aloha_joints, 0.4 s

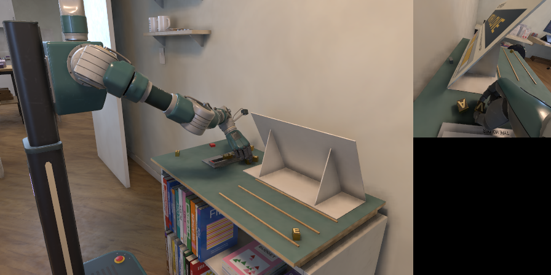R joints 57 16 -73 57 23 -101 153, 651 -184 80, 35 -10 -93, -28 -96 0, 13, tips 15 27 124, 15 66 126, 7 44 74, -10 41 66, -21 39 60. Torso joints 653. Base. Camera -161 -1015 569, 55 77 -32, 81 -58 -1
[1.003, 0.281, -1.267, 0.995, 0.409, -1.755, 2.666, 0.13, 0.015, 0.027, 0.124, 0.015, 0.066, 0.126, 0.007, 0.044, 0.074, -0.010, 0.041, 0.066, -0.021, 0.039, 0.060, 0.653, 0.000, 0.000, 0.000]

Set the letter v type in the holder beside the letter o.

[1.003, 0.281, -1.266, 0.995, 0.409, -1.755, 2.666, 0.00, 0.016, 0.038, 0.121, 0.017, 0.053, 0.123, 0.007, 0.044, 0.071, -0.010, 0.041, 0.063, -0.020, 0.039, 0.057, 0.653, 0.000, 0.000, 0.000]
